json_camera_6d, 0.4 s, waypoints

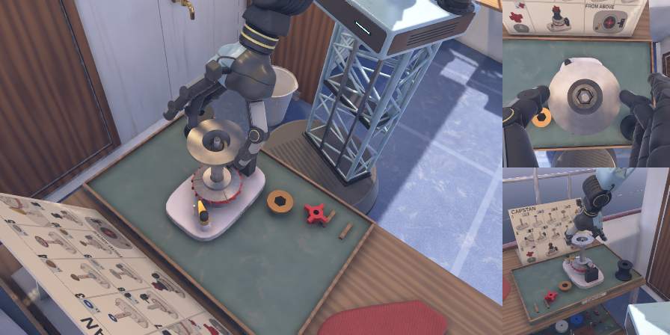R -64 -56 658, -40 78 48, -74 -58 34, 102, tips 0 -65 176, 30 96 176, 0 60 178, -30 101 174. Camera 699, 7 -61 -79
{"arm": {"position": [-0.064, -0.056, 0.658], "rotation": [-0.547, 0.219, -0.808, -0.737, -0.583, 0.341], "gripper": 0.102, "thumb": [0.000, -0.065, 0.176], "index": [0.030, 0.096, 0.176], "middle": [0.000, 0.060, 0.178], "ring": [-0.030, 0.101, 0.174]}}

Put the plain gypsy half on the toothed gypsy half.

{"arm": {"position": [-0.066, -0.026, 0.699], "rotation": [-0.547, 0.218, -0.808, -0.737, -0.583, 0.342], "gripper": 0.087, "thumb": [0.000, -0.042, 0.175], "index": [0.030, 0.096, 0.176], "middle": [0.000, 0.025, 0.174], "ring": [-0.030, 0.107, 0.170]}}
